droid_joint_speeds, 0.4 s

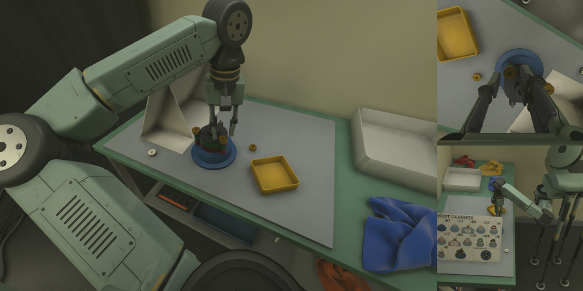R joints -80 108 62 112 61 107 121, 588 127 152, 0 0 -100, -31 95 0, 33. Torso joints 577. Base. Head 18 45. Camera 233 25 459, 67 22 -71, 31 -95 0

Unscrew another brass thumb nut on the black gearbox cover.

[-0.01, -0.07, 0.06, 0.09, 0.07, -0.06, -0.02, 0.72, 0.000, 0.000, 0.000, 0.000, 0.00, 0.00]
